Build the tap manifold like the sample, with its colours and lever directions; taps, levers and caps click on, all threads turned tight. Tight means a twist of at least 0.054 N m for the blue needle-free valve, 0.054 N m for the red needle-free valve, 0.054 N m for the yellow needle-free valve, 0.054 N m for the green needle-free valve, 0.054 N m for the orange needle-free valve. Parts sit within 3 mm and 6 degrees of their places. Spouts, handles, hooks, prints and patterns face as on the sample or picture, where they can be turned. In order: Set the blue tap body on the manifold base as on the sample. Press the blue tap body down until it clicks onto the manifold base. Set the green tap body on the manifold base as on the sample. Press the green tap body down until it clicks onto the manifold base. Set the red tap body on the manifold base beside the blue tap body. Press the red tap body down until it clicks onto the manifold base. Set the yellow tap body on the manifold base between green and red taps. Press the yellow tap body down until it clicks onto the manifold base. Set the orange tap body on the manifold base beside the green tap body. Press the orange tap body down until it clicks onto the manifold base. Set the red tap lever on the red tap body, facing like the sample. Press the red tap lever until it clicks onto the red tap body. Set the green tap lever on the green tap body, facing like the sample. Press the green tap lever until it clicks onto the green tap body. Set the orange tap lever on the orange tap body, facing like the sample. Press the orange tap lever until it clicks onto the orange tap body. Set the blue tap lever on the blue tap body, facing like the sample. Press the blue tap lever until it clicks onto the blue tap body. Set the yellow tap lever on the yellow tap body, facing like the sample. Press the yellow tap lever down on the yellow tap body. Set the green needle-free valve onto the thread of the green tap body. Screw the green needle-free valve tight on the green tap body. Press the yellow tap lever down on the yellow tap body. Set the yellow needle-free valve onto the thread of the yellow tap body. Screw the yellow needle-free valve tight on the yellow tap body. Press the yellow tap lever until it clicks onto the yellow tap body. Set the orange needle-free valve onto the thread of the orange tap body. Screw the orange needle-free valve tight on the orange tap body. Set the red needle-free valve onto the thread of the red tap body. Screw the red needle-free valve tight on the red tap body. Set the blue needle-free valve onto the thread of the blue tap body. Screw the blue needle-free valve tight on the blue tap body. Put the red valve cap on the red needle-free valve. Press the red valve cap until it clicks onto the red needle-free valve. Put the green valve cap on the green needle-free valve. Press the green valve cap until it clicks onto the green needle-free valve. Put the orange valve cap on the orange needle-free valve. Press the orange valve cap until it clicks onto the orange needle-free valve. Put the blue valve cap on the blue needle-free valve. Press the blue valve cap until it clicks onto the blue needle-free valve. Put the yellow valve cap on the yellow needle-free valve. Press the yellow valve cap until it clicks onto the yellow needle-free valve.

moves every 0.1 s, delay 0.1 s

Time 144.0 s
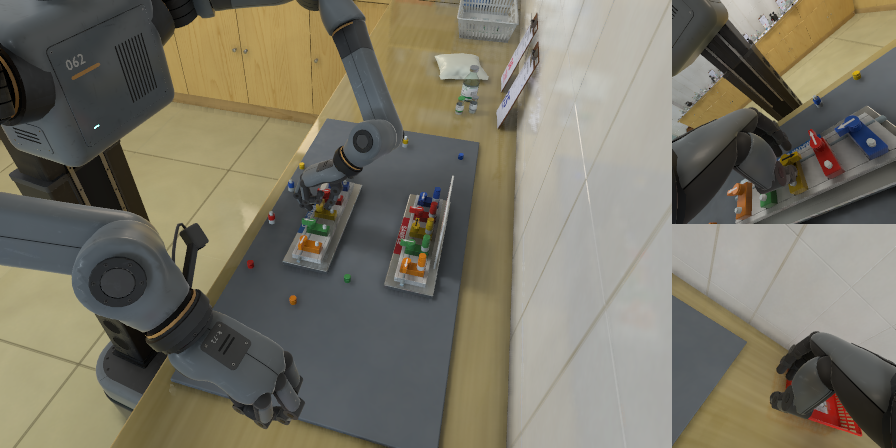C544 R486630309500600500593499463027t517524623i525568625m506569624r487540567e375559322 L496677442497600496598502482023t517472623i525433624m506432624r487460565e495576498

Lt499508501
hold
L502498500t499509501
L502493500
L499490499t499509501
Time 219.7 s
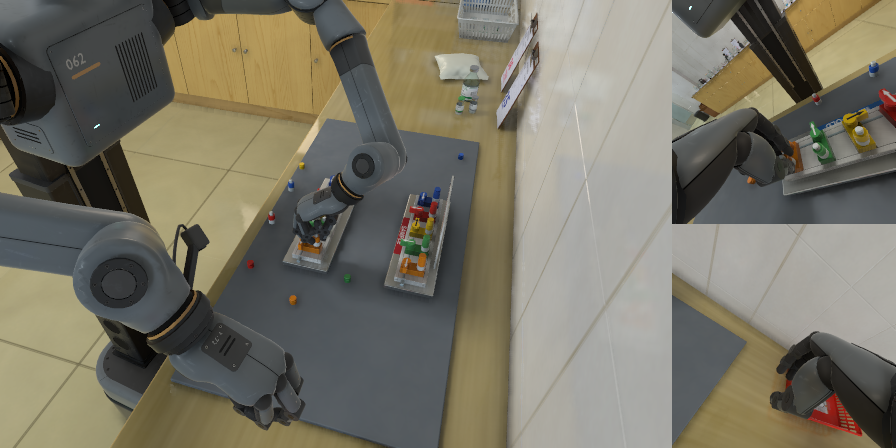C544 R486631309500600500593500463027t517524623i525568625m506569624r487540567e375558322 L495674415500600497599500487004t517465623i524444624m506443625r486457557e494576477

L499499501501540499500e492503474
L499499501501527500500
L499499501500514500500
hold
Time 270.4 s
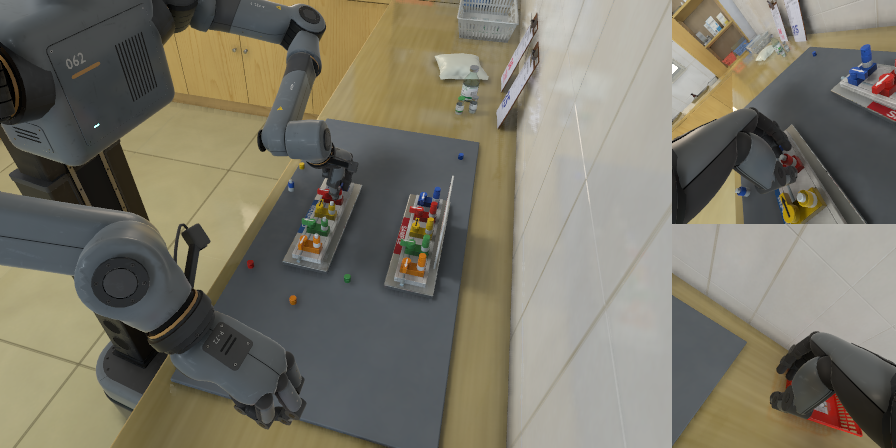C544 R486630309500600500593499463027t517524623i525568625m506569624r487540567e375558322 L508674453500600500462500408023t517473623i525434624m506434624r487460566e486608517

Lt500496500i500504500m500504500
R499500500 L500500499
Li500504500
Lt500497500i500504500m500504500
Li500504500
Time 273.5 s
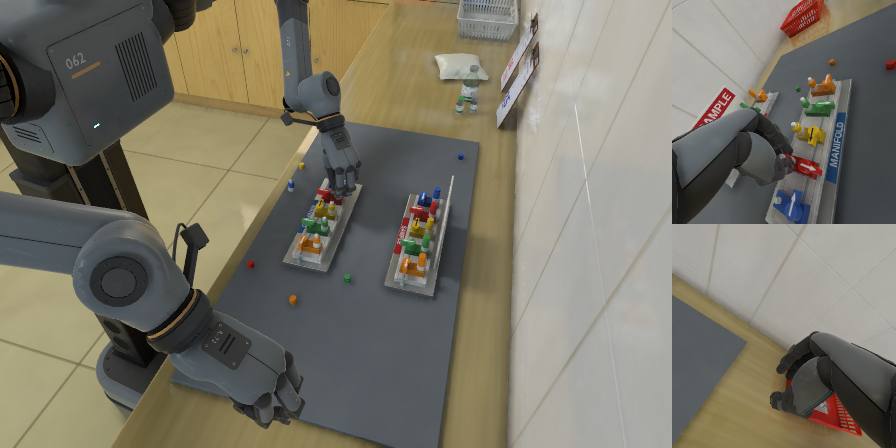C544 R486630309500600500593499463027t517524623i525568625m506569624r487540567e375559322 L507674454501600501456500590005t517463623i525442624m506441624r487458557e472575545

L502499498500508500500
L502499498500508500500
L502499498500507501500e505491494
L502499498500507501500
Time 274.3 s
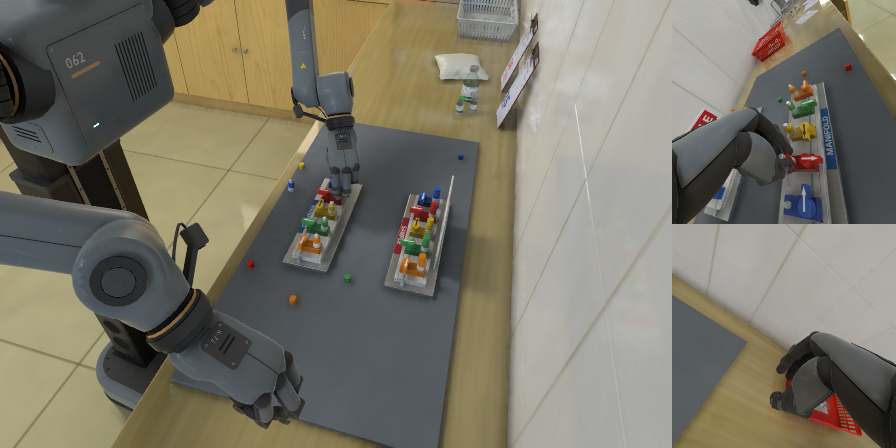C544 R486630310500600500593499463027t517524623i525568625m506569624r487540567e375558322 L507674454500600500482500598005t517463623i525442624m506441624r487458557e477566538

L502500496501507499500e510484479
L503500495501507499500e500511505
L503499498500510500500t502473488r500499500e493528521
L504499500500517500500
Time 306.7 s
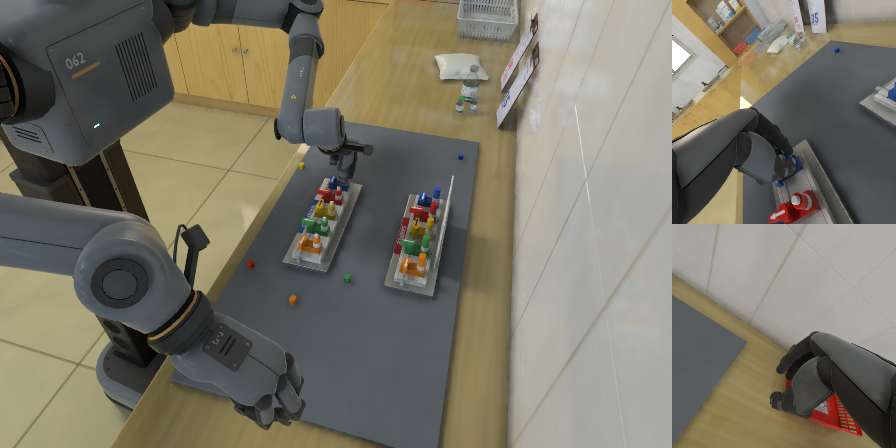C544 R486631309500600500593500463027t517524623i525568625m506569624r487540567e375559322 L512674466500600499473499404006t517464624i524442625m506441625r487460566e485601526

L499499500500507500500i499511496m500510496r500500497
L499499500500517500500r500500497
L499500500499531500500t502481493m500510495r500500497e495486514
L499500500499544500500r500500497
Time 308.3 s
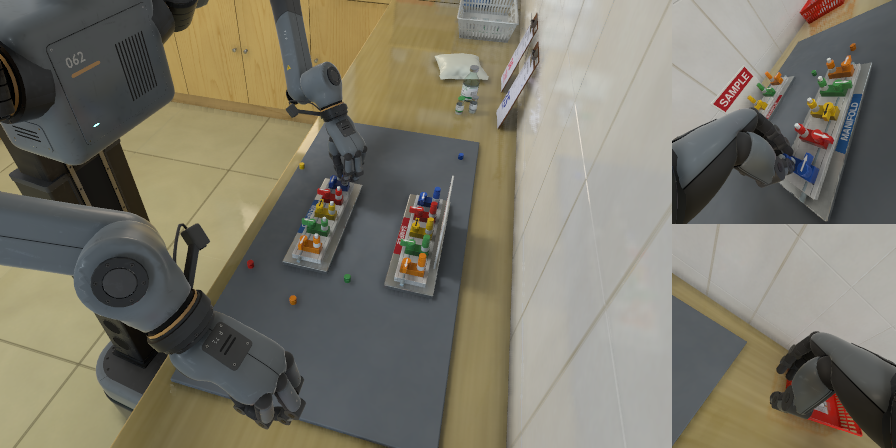C544 R486630309500600500593500463027t517524623i525568625m506569624r487540567e375558322 L511674467500600499442501581004t517464623i524443624m506442624r486458557e464573551

L500499501500514500500t501483494i499510497m500510496r500499499
L501499500500514500500t501482493i499510496
L501499500500515500500t501483494
L501500501500513500500t501482493m500509496e515479481
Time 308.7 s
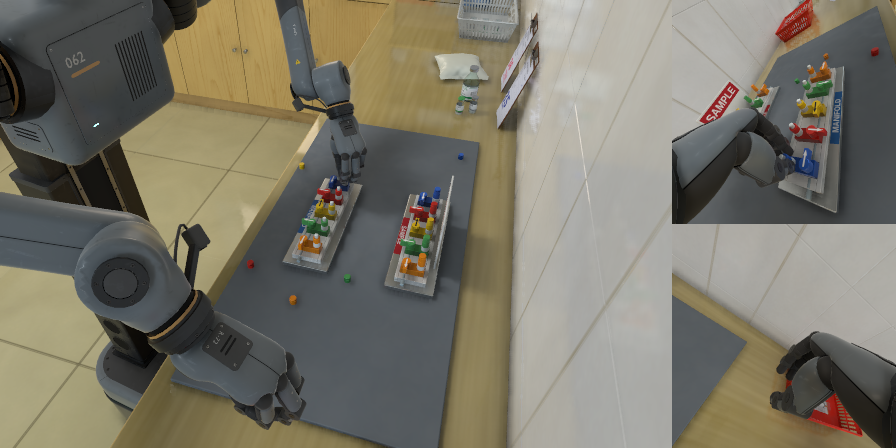C544 R486630309500600500593500463027t517524623i525568625m506569624r487540567e375558322 L511674467500600499461501592005t517464623i524443625m506442625r486457556e467569548

L502500501501510499500t502479492i499511496m500510495
L502499501502508499500t502477490i499513495m500511494e510486485
L502500501501508500500t502474489i499514495m500513494
L501499501501508500500i499515494
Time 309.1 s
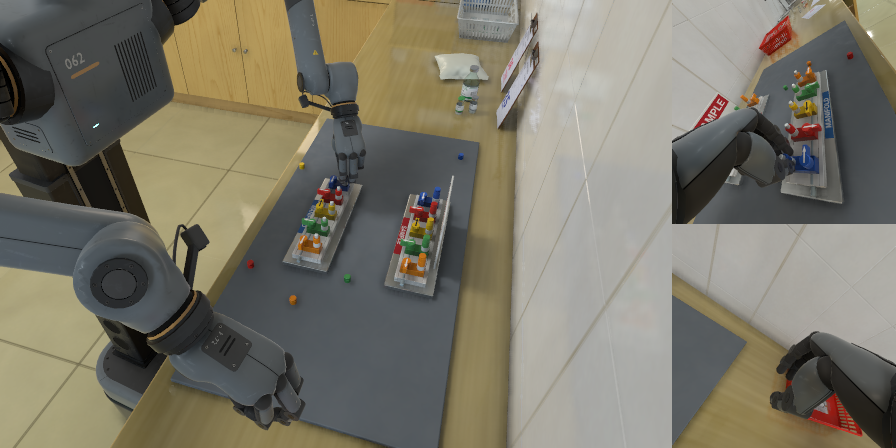C544 R486631309500600500593499463027t517524623i525568625m506569624r487540567e375559322 L511674467501600499477501597005t517464623i524443625m506442625r486457556e472561541

L501499501500508500500i499514494
L502500501500509500500m500513493
L501499501501509500500
L501499501501508500500
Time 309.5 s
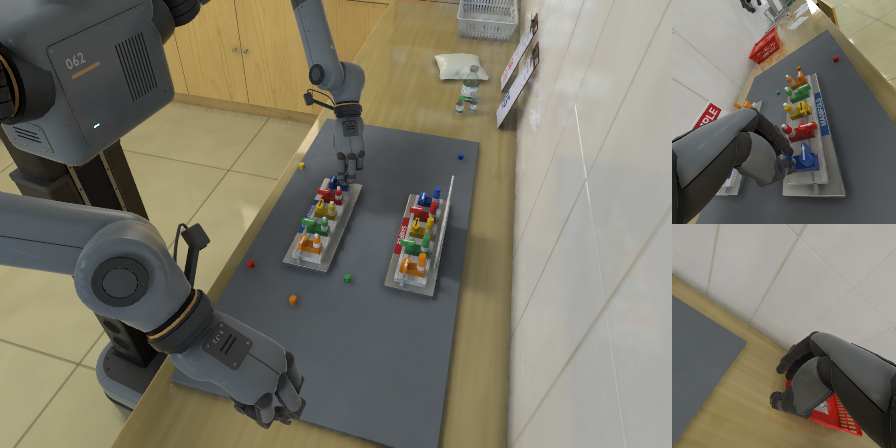C544 R486630310500600500593499463027t517524623i525568625m506569624r487540567e375559322 L511674467501600499489501599004t517464623i524443625m506442625r486457556e472564542

R499500500 L502499500500508500500
R499499500 L501499500500508500500
L501499500500508500500
L501499500500508500500
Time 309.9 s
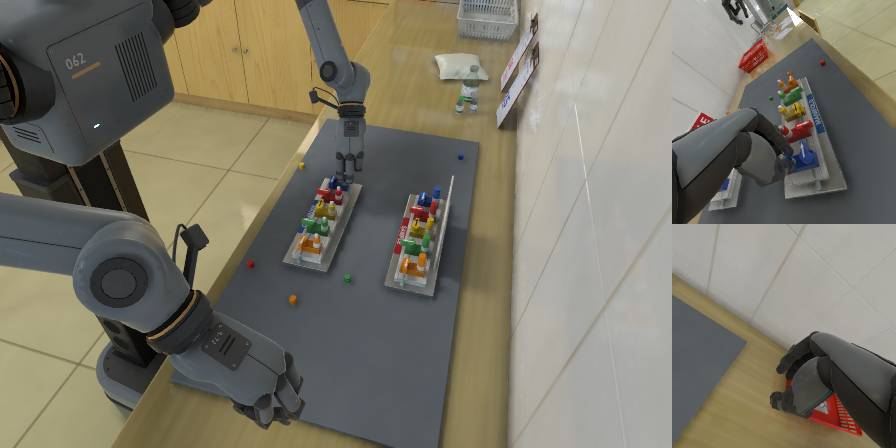C544 R486630309500600500593500463027t517524623i525568625m506569624r487540567e375559322 L511674467501600499501501600004t517464623i524443625m506442625r486457556e472566542

L501500501501515500500t501481493i499511496m500510496
L502500501501533500500t501479491i499512495m500511495
L502499501500547500500t501476490i499513495m500512494
L502500500500553500500t502475489i499514494m500513493e525516473
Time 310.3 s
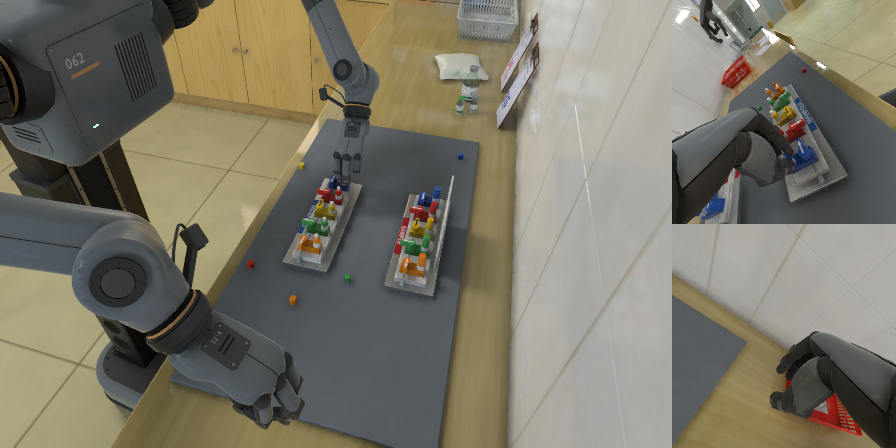C544 R486630309501600500593499463027t517524623i525568625m506569624r487540567e375559322 L511674467501600499529500596005t517464623i524443625m506442625r486457556e476570540

L502500499501554500500
L502499499501553500500e524511465
L502499499501548500500t500475489i499515494
L501499499501538500500
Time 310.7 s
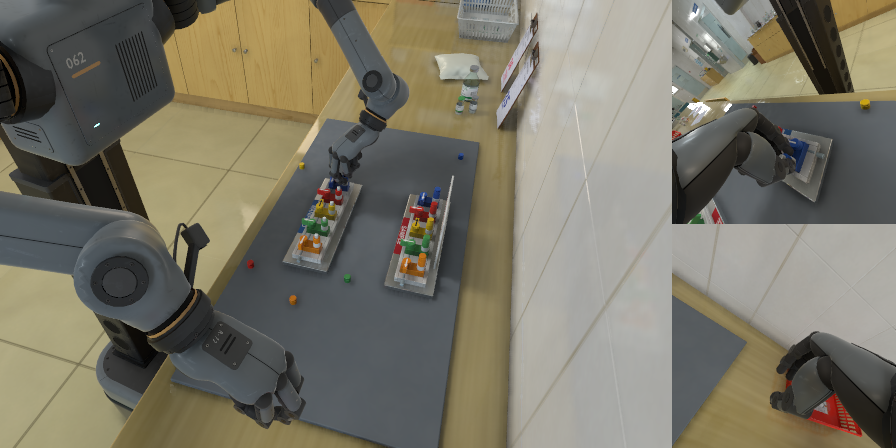C544 R486630309500600500593500463027t517524623i525568625m506569624r487540567e375559322 L512674467500600498588501547004t519463623i524442625m506442624r486457556e486575528

L501499500501525499500
L500499501500512499500
L500499501500504500500t494477490i499518493m500510495
hold
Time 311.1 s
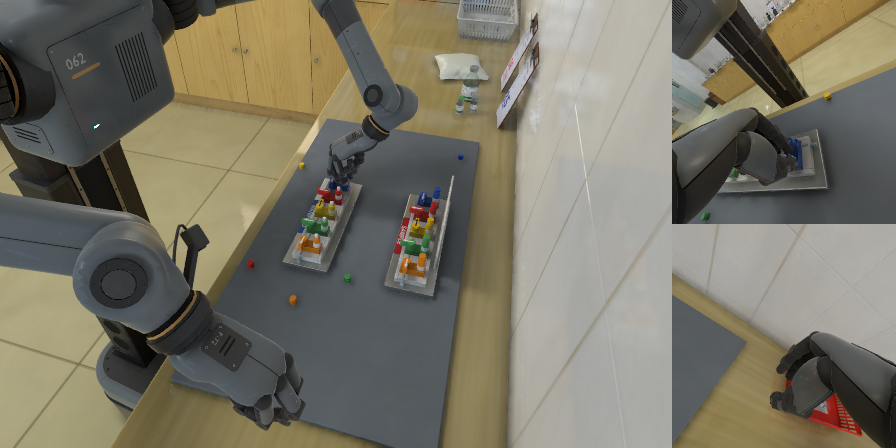C544 R486630309500600500593500463027t517524623i525568625m506569624r487540567e375559322 L512674466500600498599500510003t523462623i525441625m506444624r486457556e489578521

R501500501
L500499502t493477489
Lt495486495i499511496m500506497
Lt499498499i500502499m500501499
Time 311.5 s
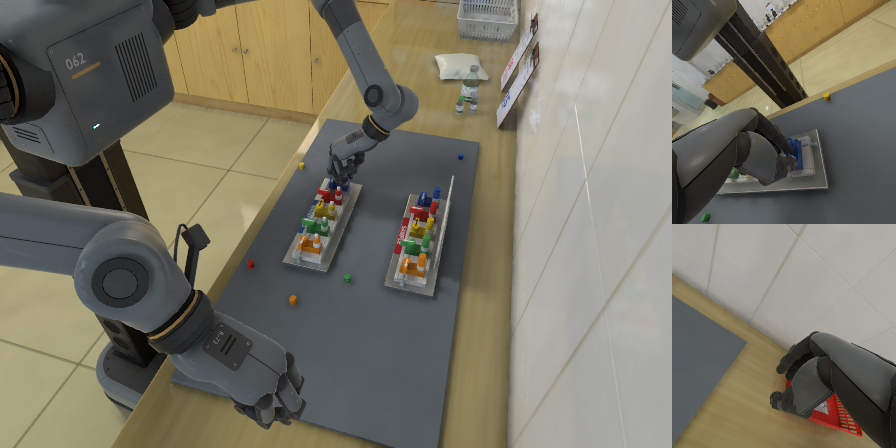C544 R486630309500600500593500463027t517524623i525568625m506569624r487540567e375559322 L512674466500600498600501510003t522462623i525441625m506444624r486457556e489578521

Lt500501500i500499500m500499500
Lt500502500i500499500m500498500
Lt499502500i500499500m500498500
Lt499502500i500499500m500497500
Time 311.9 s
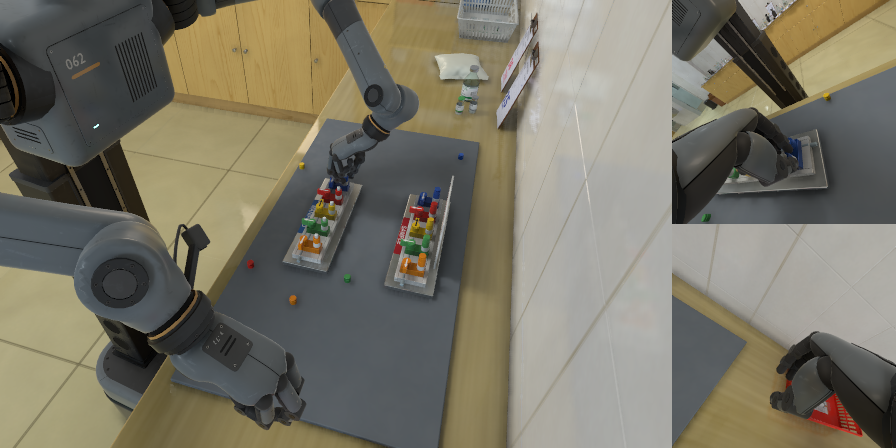C544 R486630309500600500593500463027t517524623i525568625m506569624r487540567e375559322 L512674466500600498600500510007t523464623i525438626m506443625r486457556e489578521

Lt498506500i500495499m500493500r500501503
Lt496505501m500493500r500501505
Lt496504501i500496499m500494500r500501505
Lt496502501m500498500r500501505
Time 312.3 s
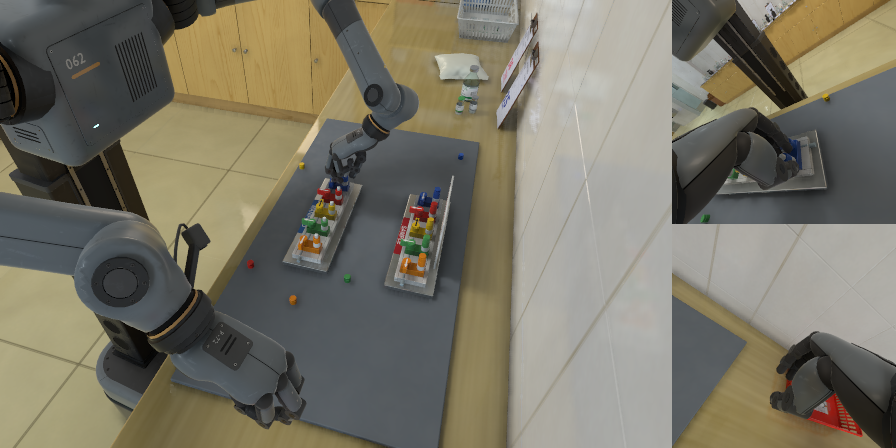C544 R486630310500600500593500463027t517524623i525568625m506569624r487540567e375559322 L512674467500600498600500510016t521469623i525436624m506436625r487458558e489578521

R499500499 L499499499t498505500i501493500m500497500r500501505
L499496499i501493500r500501504
L498491498i501493501r500501503
L496484496500499500500i500495501r500501502e498488502
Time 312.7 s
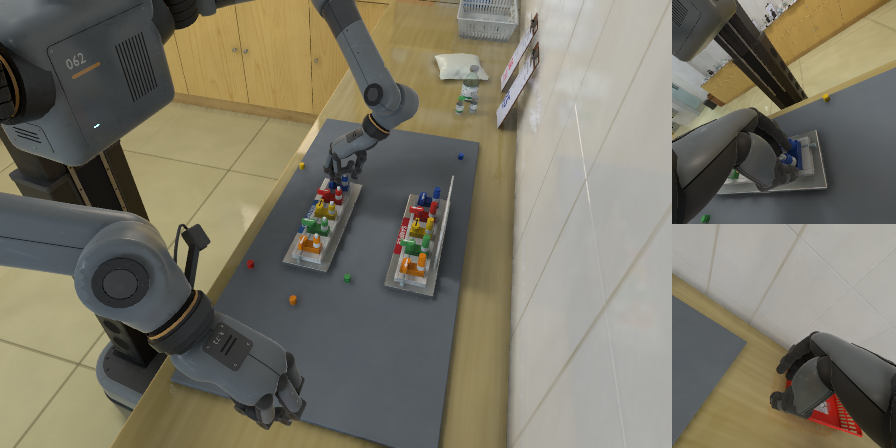C544 R486630309500600500593500464027t517524623i525568625m506569624r487540567e375559322 L512673467500600499600500509025t517474624i525432624m506432625r487459565e489577521

L492481491500496500500i500501501e497488504
L483485481500491500500i500503500e496489505
L474491473500487500500
L468496466500484500500i500502500
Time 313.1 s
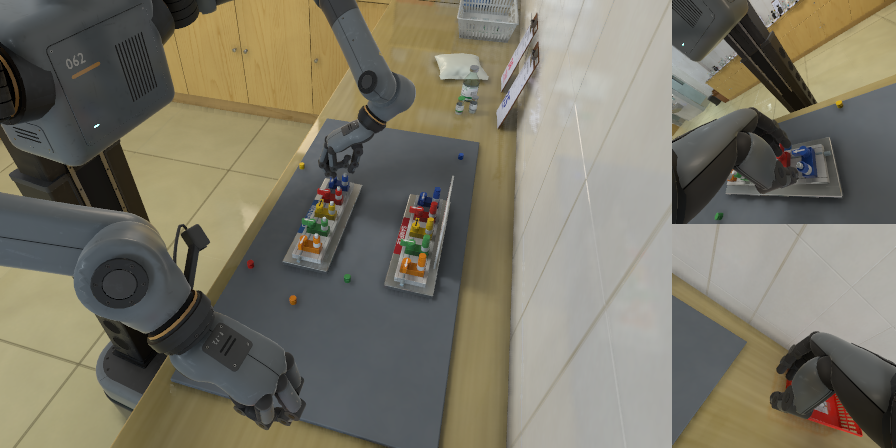C544 R486631309500600500593500463027t517524623i525568625m506569624r487540567e375559322 L508667462500600499599500516028t517475624i526429625m506432625r487460567e488573523

L466500464500483500500
L466502463500482501500e502497495
L466504463499482501500e503497493
L465506463499483500500e504499491
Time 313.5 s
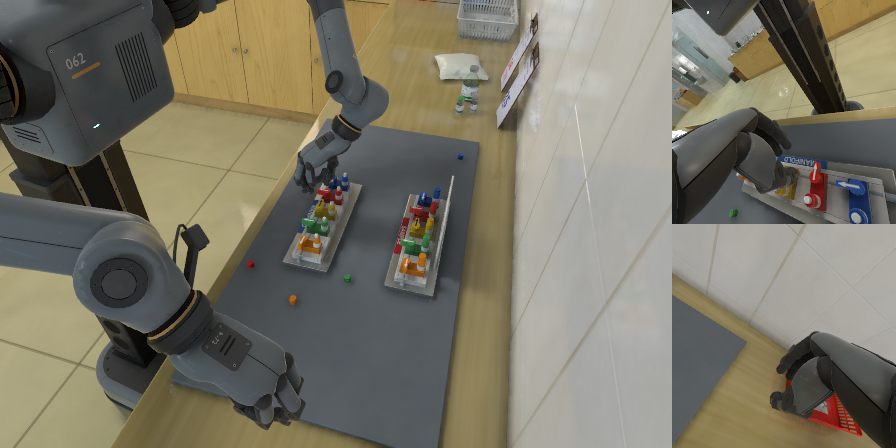C544 R486630309500600500593500463027t517524623i525568625m506569624r487540567e375559322 L494666447500600500592500540027t517475624i525431625m506432625r487460567e488571522

L465508463499483500500e506501486
L466510463499483500500e507499483
L467512464499483500500e509498474
R500500501 L468515465499483500500e509493467
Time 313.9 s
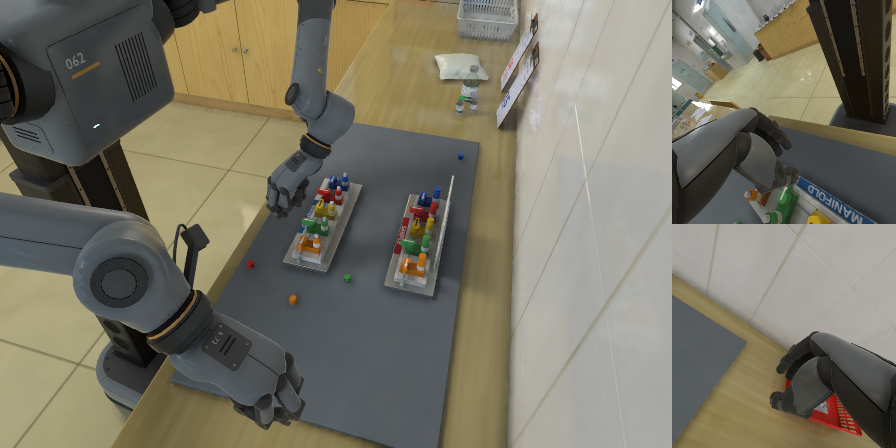C544 R486630309500600500593499463027t517524623i525568625m506569624r487540567e375559322 L479670431500600500578500562027t517475624i525431625m506432625r487460567e491571516

L471514468499485500500e508489460
L479510478499489500500e504486463
L487506486499493499500e501484468
L492506489499495499500e500488473
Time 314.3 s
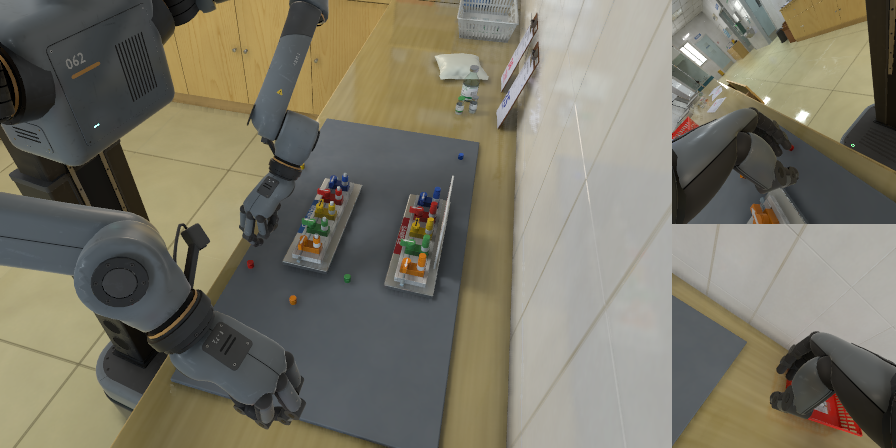C544 R486630309500600500593499463027t517524623i525568625m506569624r487540567e375559322 L467675418500600500563501577027t517475624i525431625m506432625r487460567e494566501

L490506490500495500500
L488506490500496501500
L487506491500496501500
L492506491499495500500
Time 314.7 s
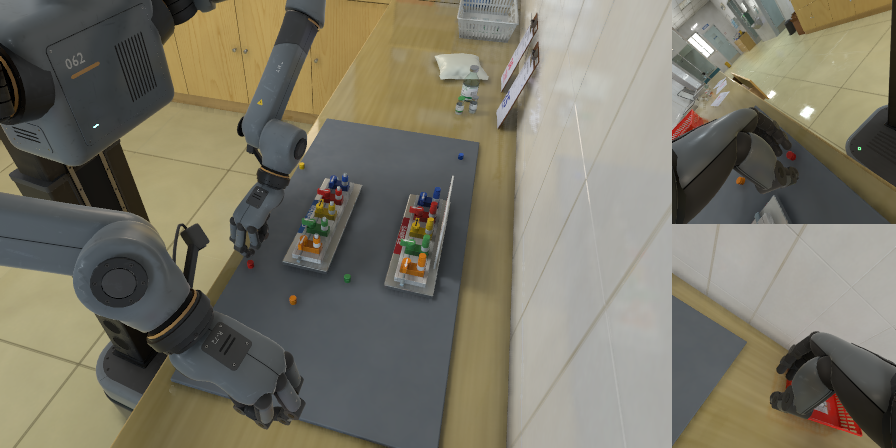C544 R486630309500600500593499463027t517524623i525568625m506569624r487540567e375559322 L462678413500600500558500582027t517475624i525431625m506432625r487460567e495567494

L495504494499496499500
hold
R499500499 L499500499
hold
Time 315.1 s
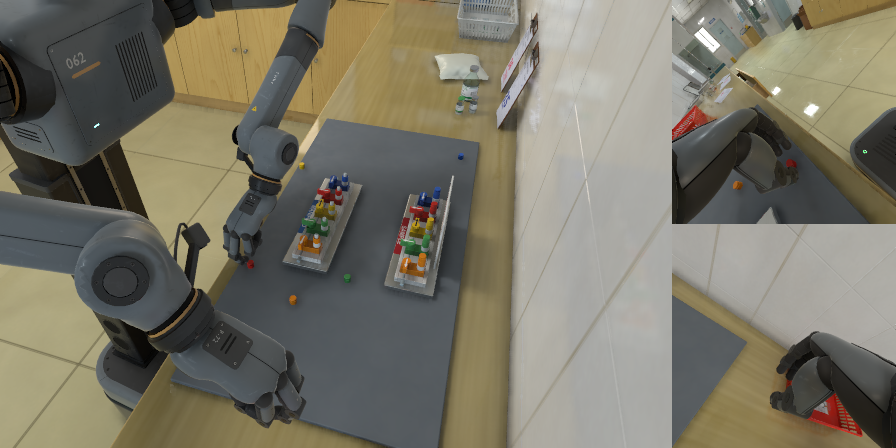C544 R486630310500600500593500463027t517524623i525568625m506569624r487540567e375559322 L460679411501600499553500585027t517475624i525431625m506432625r487460567e495578500

hold
L500501499
L500503498
L501506496500500501500
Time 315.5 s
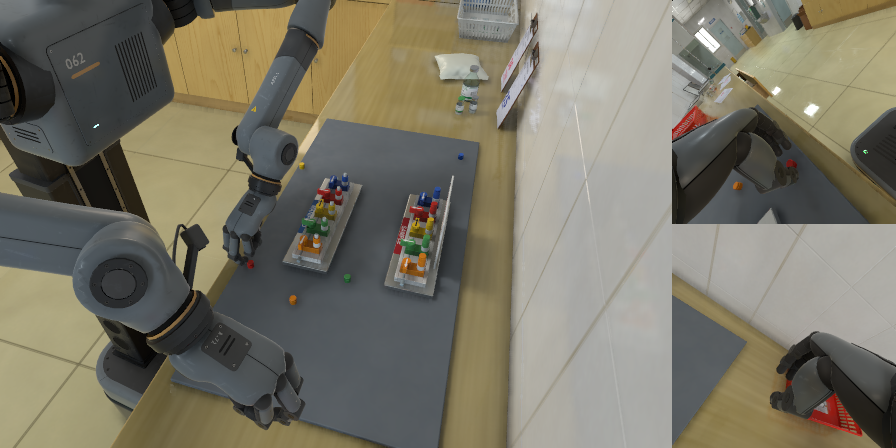C544 R486630309500600500593500463027t517524623i525568625m506569624r487540567e375559322 L459679410500600499553501585027t517475624i525431625m506432625r487460567e495579500

L501509494
L501511496
L500512499t500499500i500502500m500501500
L500509500t500495500i499506500m500505500
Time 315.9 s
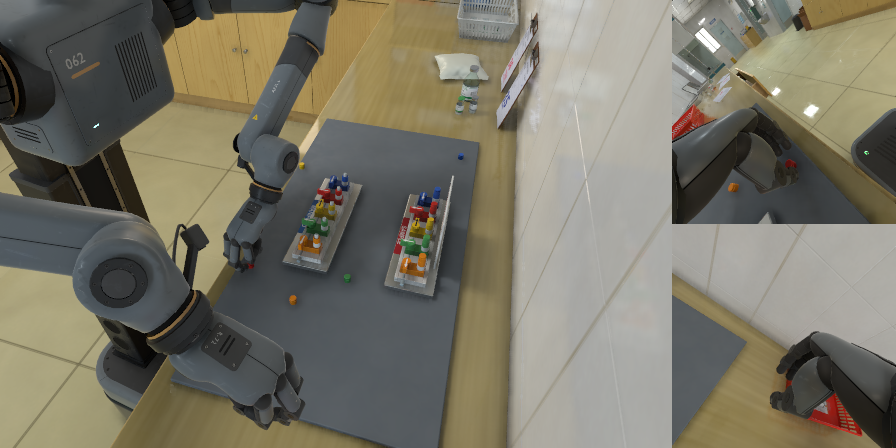C544 R486630309500600500593500463027t517524623i525568625m506569624r487540567e375559322 L460683408499600499553501585027t517475624i525431625m506432625r487460567e496582497

L500506500
Lt499495500i499506500m500505500
Lt499496500i499506500m500505500
Lt500496500i499506500m500505500
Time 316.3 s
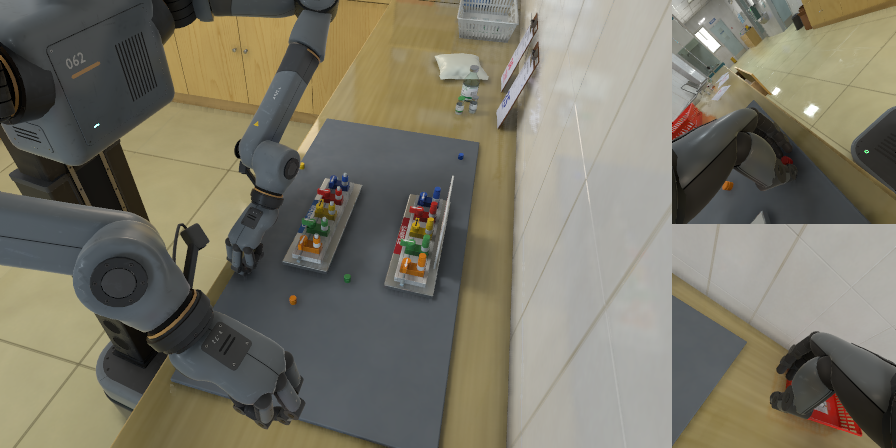C544 R486630309500600500593499463027t517524623i525568625m506569624r487540567e375559322 L460686408500600499553501585017t517470624i525437625m506436625r487460567e496584497

Lt500495500i499507500m500505500
Lt500495500i499507500m500506500
Lt500500499m500503500
Lt501496498i500503498m500502498
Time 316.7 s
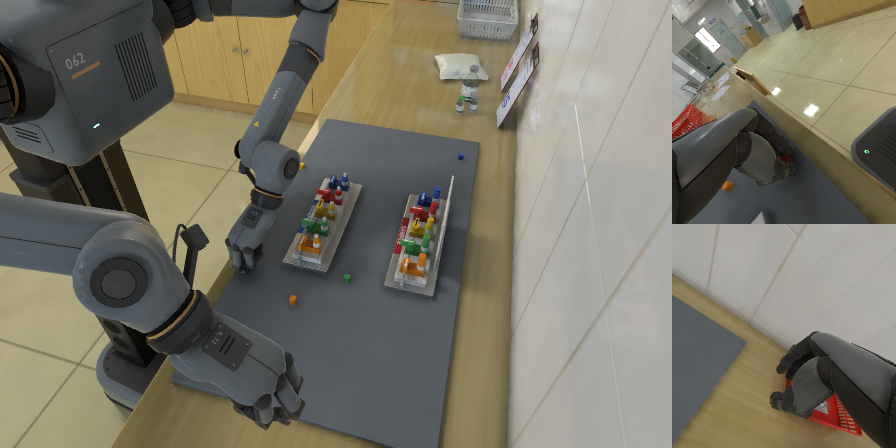C544 R486630309500600500593500463027t517524623i525568625m506569624r487540567e375559322 L460686408500600499553501585006t517466624i524444626m506442625r487460567e496584497

L500500501t501491497i500503497m500503497r500500498
Lt501488497i500503498m500503498r500500497
Lt501492498i500502499m500502499
Li500503499m500503499r500500497
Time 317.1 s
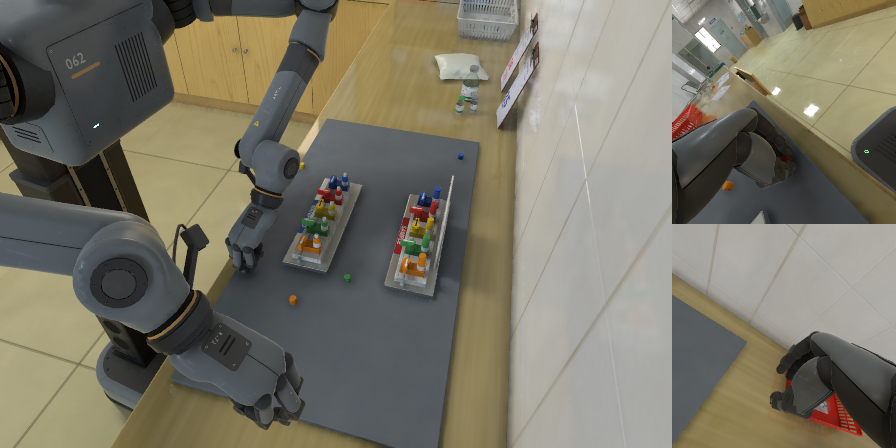C544 R486630309500600500593500463027t517524623i525568625m506569624r487540567e375559322 L460686409500600499553501585005t517465623i524446624m506442624r487460565e496584497

Lr500500497
L500499500m500504498r500500497
L501495501
L503489503500499500500r500500497
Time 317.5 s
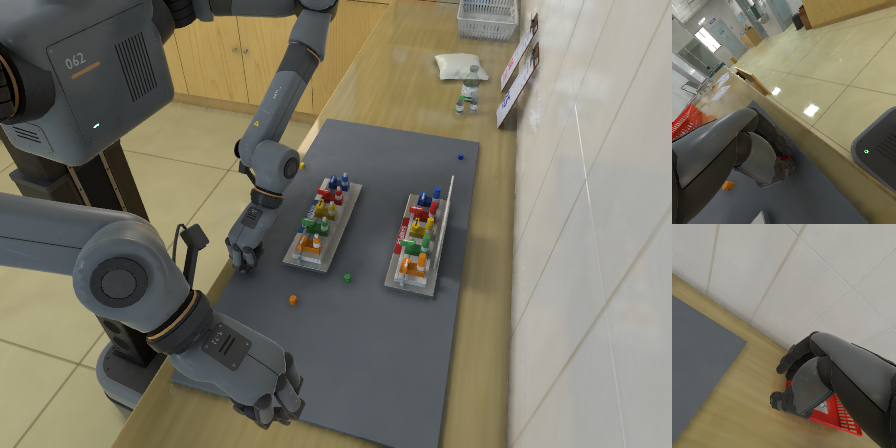C544 R486630309500600500593500463027t517524623i525568625m506569624r487540567e375559322 L460686409500600499553501585005t517465623i524445625m506442624r487460561e496584497

L509482509500497500500
L517477516500494500500t500493498i500504499r500499498
L526477525500491500500r500499498
L533479532500489500500t500492498
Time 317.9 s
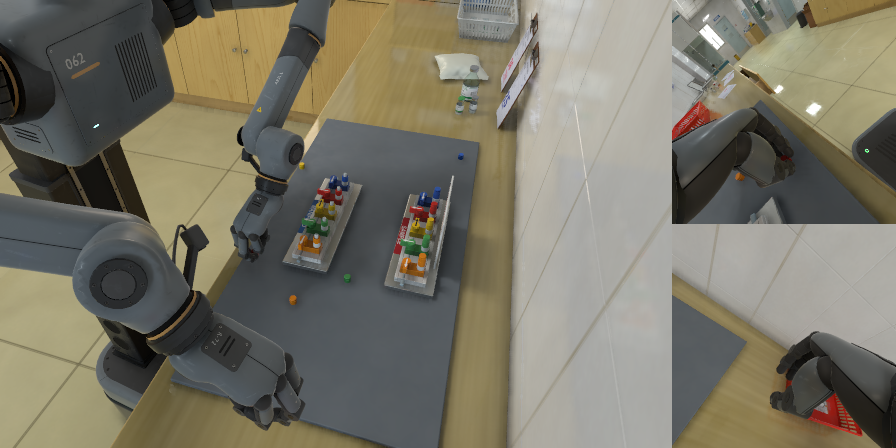C544 R486630309500600500593500463027t517524623i525568625m506569624r487540567e375559322 L464679412500600499549501587005t517465623i524445625m506442624r487460558e495577502

R501499501 L537481534500488500500t501491497i500505498m500505498r500499499
L537483534500488500500r500498499e483477536
R499500499 L537486535501489500500e480490542
L538488537501488500500
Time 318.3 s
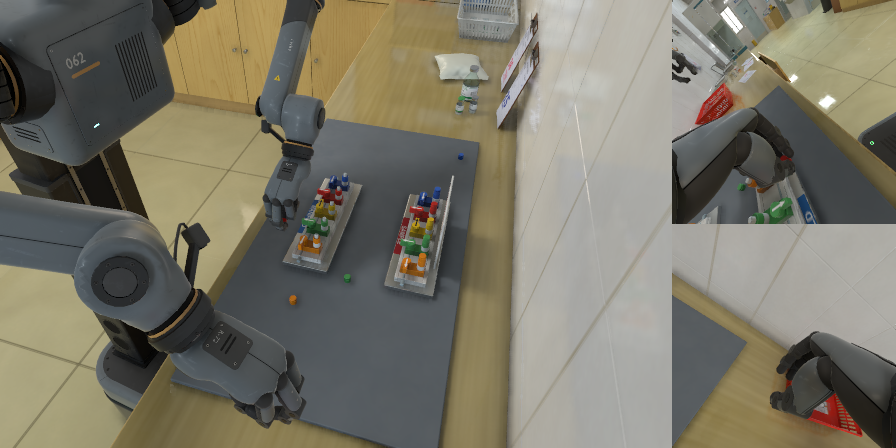C544 R486630309500600500593500463027t517524623i525568625m506569624r487540567e375558322 L479670427500600498534502594004t517465623i524446625m506442624r487458557e489565518

L538491537501488500500
L539493536501488500500
L538496535501488500500
L534498532501490500500
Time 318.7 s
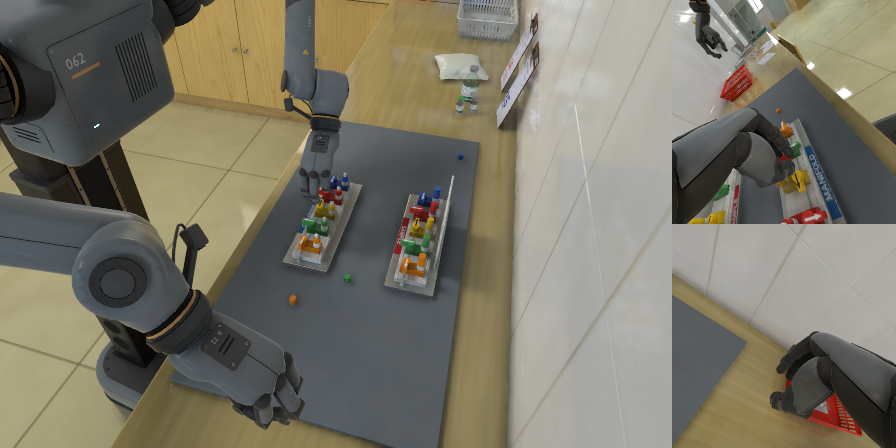C544 R486630309500600500593499463027t517524623i525568625m506569624r487540567e375559322 L496666443500600499516501599004t517465623i524446624m506442624r486457556e479564534

L525500523500493500500
R500500500 L514501513500495500500
L506500506
R500500500
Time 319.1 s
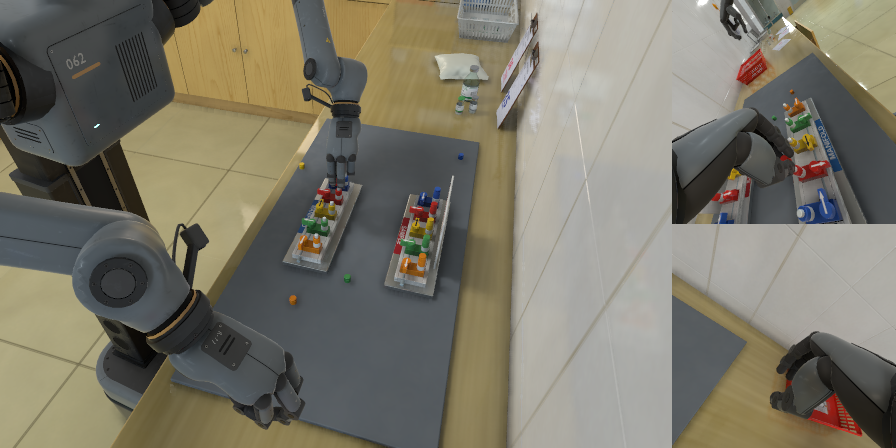C544 R486630309500600500593500463027t517524623i525568625m506569624r487540567e375559322 L507666453500600498504501600004t517465623i524446624m506442624r486457556e475565540

hold
hold
L499503500
L499505501499500499500e501499499
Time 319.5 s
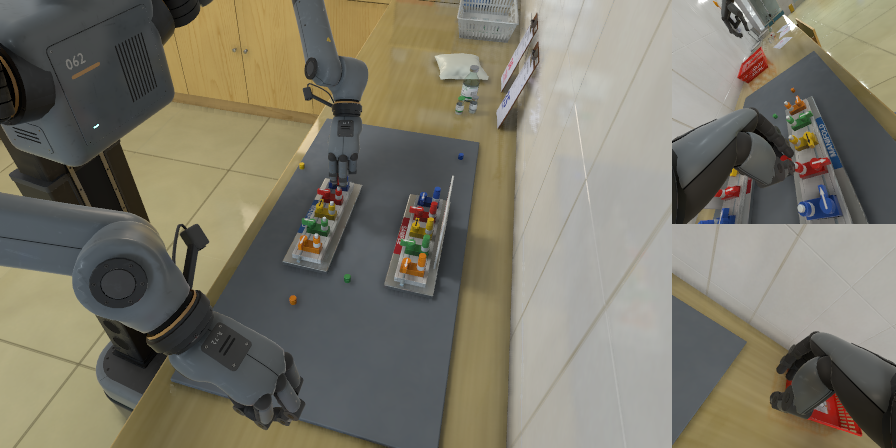C544 R486630309500600500593500463027t517524623i525568625m506569624r487540567e375559322 L507665453500600499504501600004t517465623i524446624m506442624r486457556e474565540

L499507501e502499498
L499507500
L499507500
L500506500
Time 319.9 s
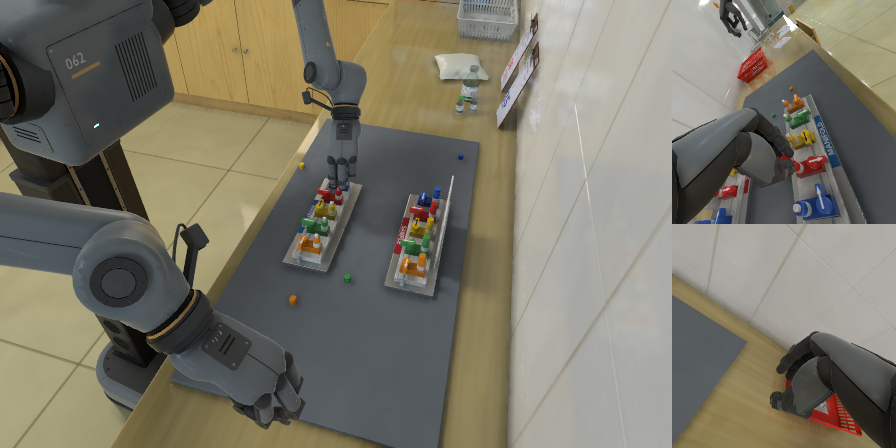C544 R486630309500600500593499463027t517524623i525568625m506569624r487540567e375559322 L507668453501600498504502600004t517465623i524446624m506442624r486457556e475565539

L500505500
L500504500
L500502500
hold
